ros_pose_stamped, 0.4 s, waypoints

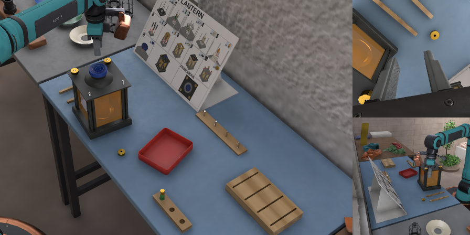R 705 -40 1006, 1 0 -100, 86 50 1, 36. Base. Camera -427 -956 2105, 63 33 -70, 50 -86 4
pose: {position: {x: 0.7046, y: -0.0398, z: 1.0064}, orientation: {x: 0.498, y: 0.867, z: 0.002, w: 0.004}}
gripper: {position: 0.0361}
base: {forward: 0.0000, left: 0.0000, turn_left: 0.000}

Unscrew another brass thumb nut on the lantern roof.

pose: {position: {x: 0.6063, y: -0.0497, z: 1.0535}, orientation: {x: 0.841, y: 0.540, z: 0.000, w: 0.000}}
base: {forward: 0.0000, left: -0.0007, turn_left: 0.000}
